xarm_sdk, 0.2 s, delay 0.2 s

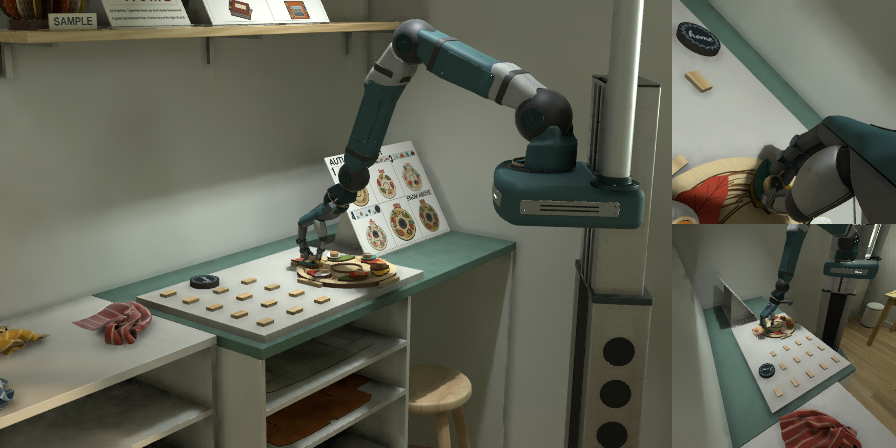R 577 -271 65, -1 0 -100, 88 -48 -1, 15, tips 16 31 125, 23 62 125, 7 62 125. Base. Camera 251 1897 676, 12 -96 -24, -99 -12 0
arm.set_servo_cartesian([577.1, -270.9, 64.8, -179.5, 0.1, 61.1])
arm.set_gripper_position(136)
arm.move_thumb(15.5, 31.4, 124.8)
arm.move_index(23.4, 61.9, 124.9)
arm.move_middle(6.6, 61.7, 125.4)
base.move(0.0, 0.0, 0.0)

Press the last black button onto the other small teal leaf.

arm.set_servo_cartesian([577.1, -271.1, 60.3, -179.5, 0.0, 61.1])
arm.set_gripper_position(4)
arm.move_thumb(16.2, 38.8, 122.6)
arm.move_index(22.9, 59.4, 124.1)
arm.move_middle(6.5, 57.6, 123.9)
